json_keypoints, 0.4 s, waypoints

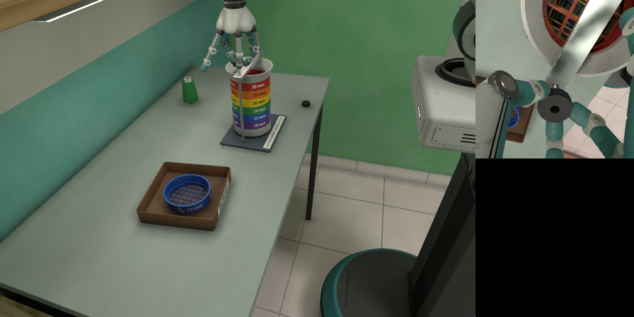R 635 -12 295, 0 0 -100, -87 49 0, 26, tips 0 -21 146, 90 -29 145, 12 17 146, -12 17 146, -100 -32 140. Camera 317 868 671, 29 -74 -61, -95 -32 -6
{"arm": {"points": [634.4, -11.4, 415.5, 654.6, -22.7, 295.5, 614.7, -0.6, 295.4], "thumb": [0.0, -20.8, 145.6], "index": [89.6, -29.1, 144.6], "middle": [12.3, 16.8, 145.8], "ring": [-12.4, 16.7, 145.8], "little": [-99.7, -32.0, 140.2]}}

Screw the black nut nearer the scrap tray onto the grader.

{"arm": {"points": [634.6, -10.5, 413.8, 648.2, -18.2, 293.8, 621.4, -3.3, 293.7], "thumb": [0.0, -11.4, 140.9], "middle": [6.9, 9.7, 141.6], "ring": [-6.9, 9.7, 141.6], "little": [-100.0, -32.0, 140.2]}}
